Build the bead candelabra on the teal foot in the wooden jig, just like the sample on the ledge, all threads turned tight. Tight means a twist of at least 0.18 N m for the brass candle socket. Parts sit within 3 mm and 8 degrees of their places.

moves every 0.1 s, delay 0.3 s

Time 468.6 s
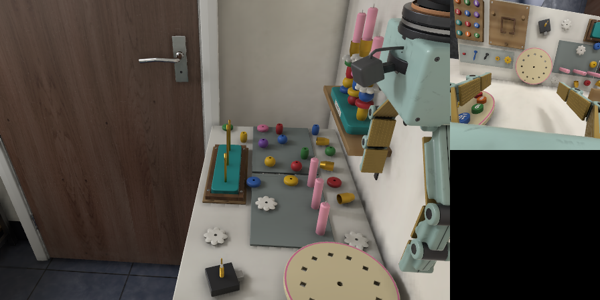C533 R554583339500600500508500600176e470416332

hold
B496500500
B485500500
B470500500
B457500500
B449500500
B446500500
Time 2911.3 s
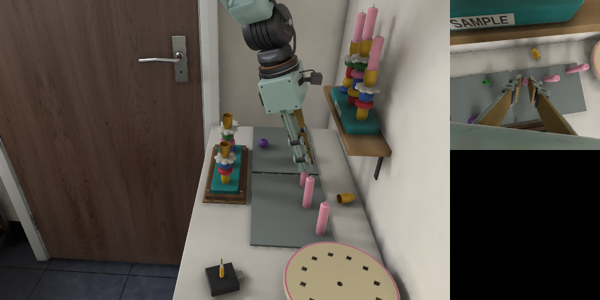C533 R549628436532594489467500406030e453464401

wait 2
R500483500
R500468500500500500506
R500466500
R501480500
R500493500
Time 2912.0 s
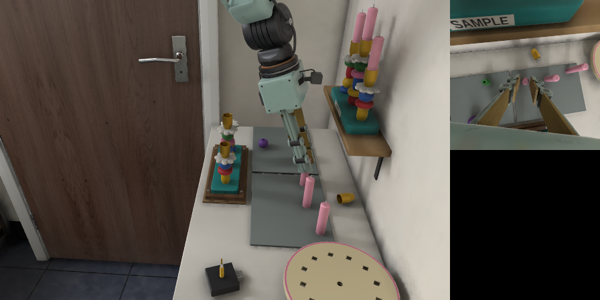C533 R550624436532594489467500406030e451460400

R500497500
hold
hold
hold
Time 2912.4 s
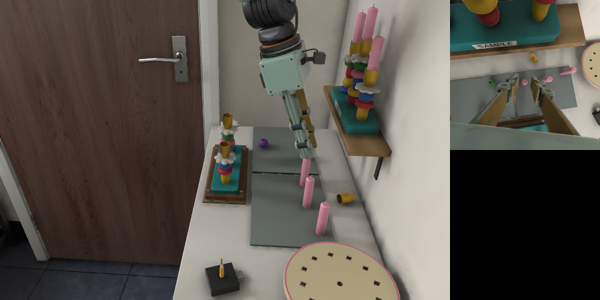C533 R549616436532594489467500406036e449456399

hold
R500515500
R500530500
R501533500
R500522499
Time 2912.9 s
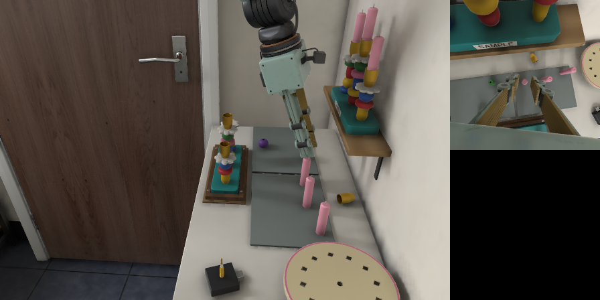C533 R550616436532594489467500406036e450458399

R500509500
hold
R499501500
R499500500500500500478
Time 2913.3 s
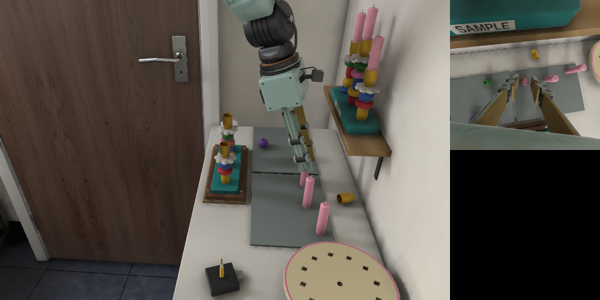C533 R550628436532594488467500406036e453464401

hold
hold
hold
hold
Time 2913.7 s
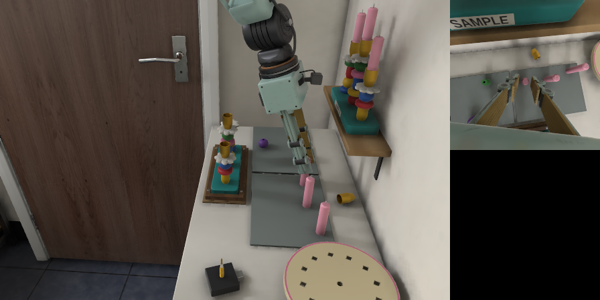C533 R549628436532594488467500406036e453464401

hold
hold
R500500500500500500493
R500500500500500500504
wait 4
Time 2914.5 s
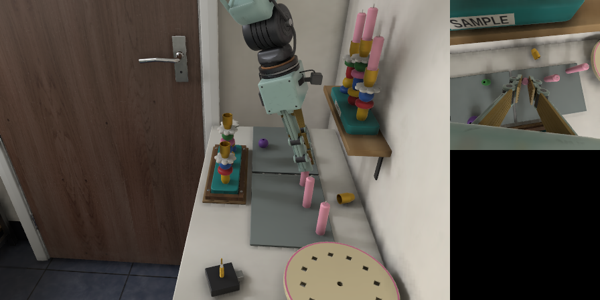C533 R549628436532594489467500406018e453464401

hold
R500491500
R500484500
R500490500
R501504500
R501512500
R500510500
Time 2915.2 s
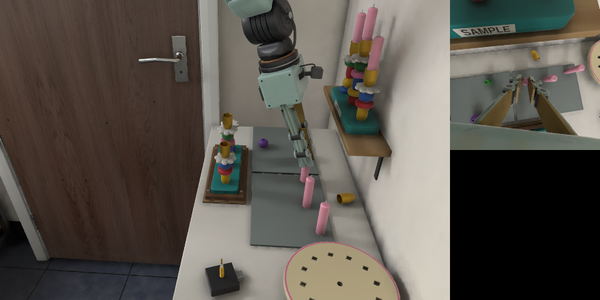C533 R549624436532594489467500406018e451461400

R500506500
hold
hold
hold
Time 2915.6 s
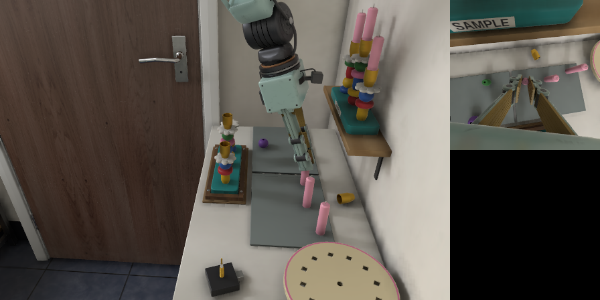C533 R550628436532594488467500406018e453464401

R500500500500500500511
hold
hold
hold
hold
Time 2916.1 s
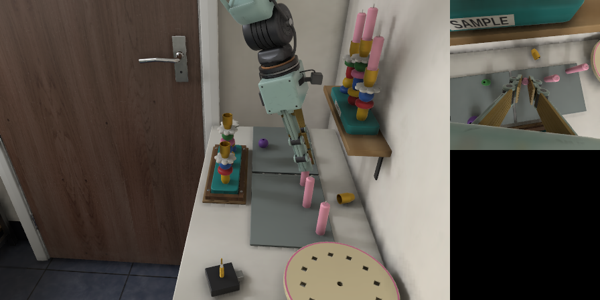C533 R550628436532594489467500406021e453464401

hold
hold
R500483500
R500468500500500500506
R499467500
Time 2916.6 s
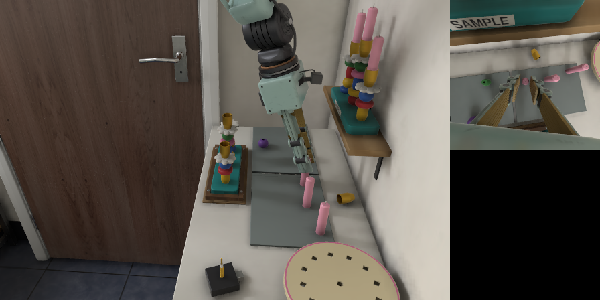C533 R550628436532594489467500406030e453464401

R500481500
R500493500
hold
hold
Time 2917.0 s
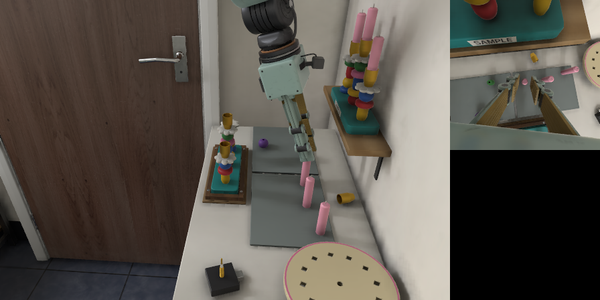C533 R549617436532594489467500406036e449457399

hold
hold
hold
R501516500
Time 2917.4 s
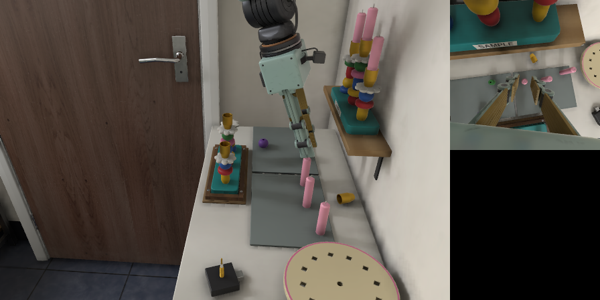C533 R549616436532594489467500406036e449457399

R501530500
R501533500
R499522499
R500510500
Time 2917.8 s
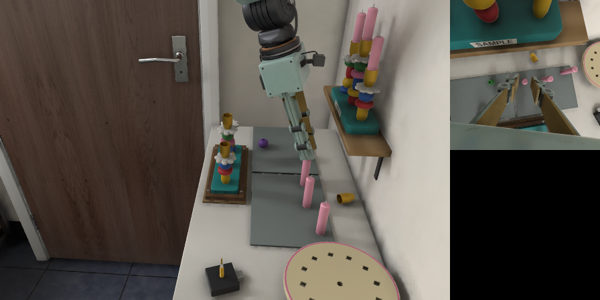C533 R550622436532594488467500406036e451460400

hold
hold
R499499499500500500478
hold
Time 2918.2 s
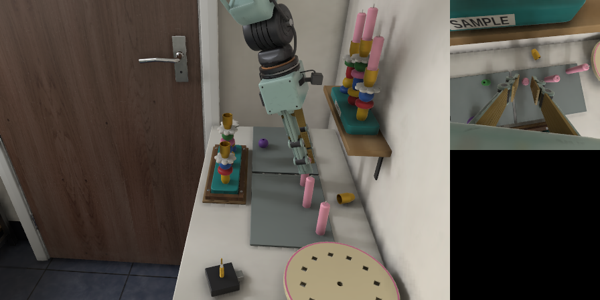C533 R550628436532594488467500406036e453464401

R500500500
hold
hold
hold
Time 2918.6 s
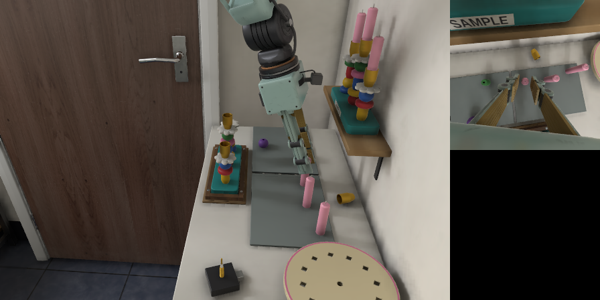C533 R550628436532594488467500406023e453464401

hold
R500500500500500500493
R500500500500500500504
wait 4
R500491500
R500484500
R499490500
R500504500
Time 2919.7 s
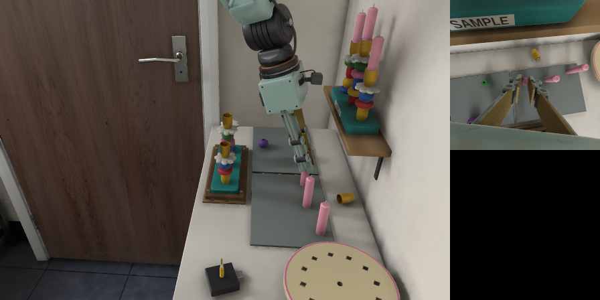C533 R550628436532594488467500406018e452463401

R501512500500500500500
R501510500
R500506500
hold
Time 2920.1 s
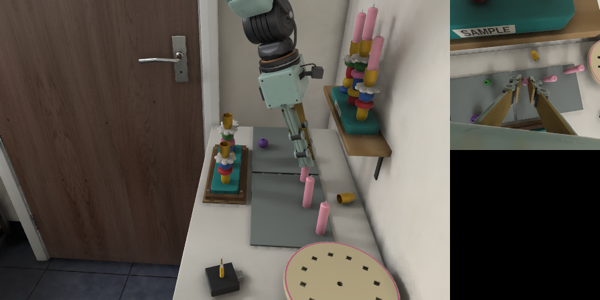C533 R550626436532594488467499406018e452463401

hold
hold
R500501500500500500511
hold
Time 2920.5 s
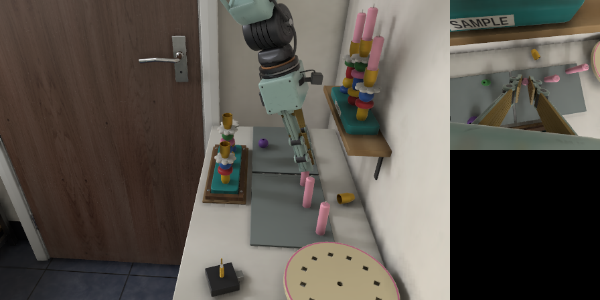C533 R550628436532594489467500406018e453464401

hold
hold
hold
hold
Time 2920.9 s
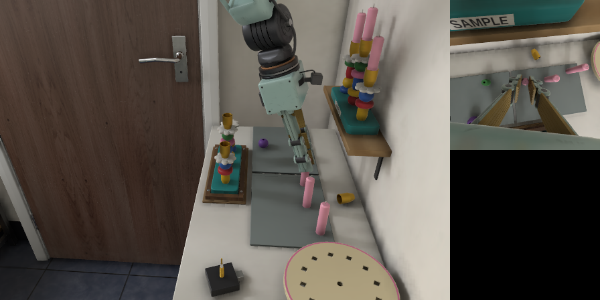C533 R550628436532594489467500406030e453464401

R500483500
R500467500500500500506
R499466500
R500481501
R500494500
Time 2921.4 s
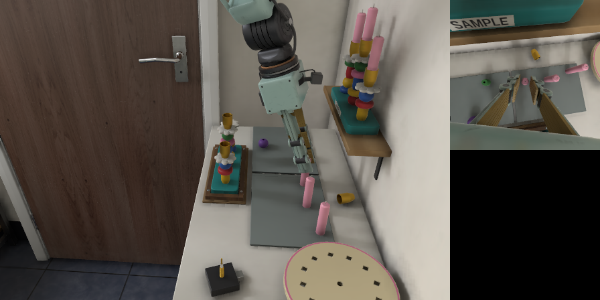C533 R550624436533594489467500406030e451460400

hold
hold
hold
hold
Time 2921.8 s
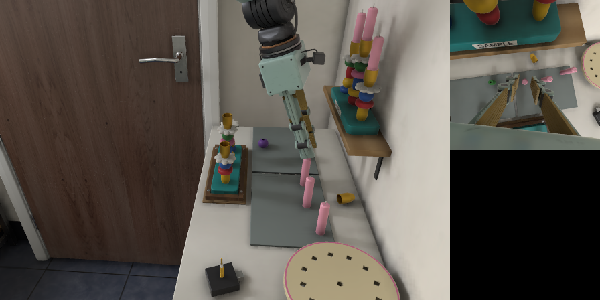C533 R549616436532594489467500406036e449456399

hold
R501515500
R501529500
R501533500
R499522500
